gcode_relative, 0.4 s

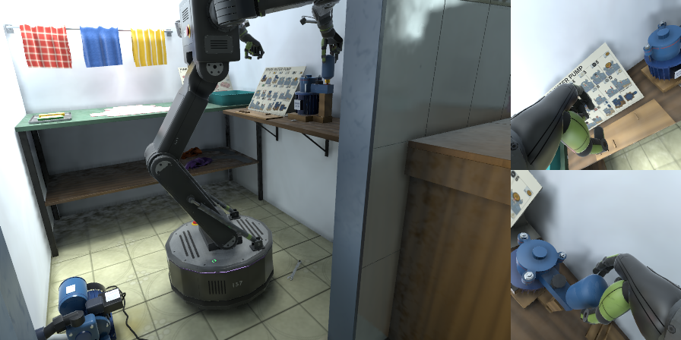R 569 -29 1048, 0 -1 -100, 90 43 0, 69, tips 15 5 124, 23 89 125, 7 89 125, -10 40 65, -21 40 59. L 346 339 1064, 0 0 -100, -99 -15 0, 20, tips 17 -23 106, 17 -71 107, 6 -44 74, -9 -40 66, -22 -39 60. Base. Camera -316 -1296 1027, 35 88 -32, 93 -38 -3

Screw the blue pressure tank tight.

T1 G91 G1 X0.0 Y4.0 Z-0.4 A0.1 B0.1 C35.0 S69.0
T2 G91 G1 X0.0 Y0.0 Z0.0 A0.0 B0.0 C0.0 S19.9
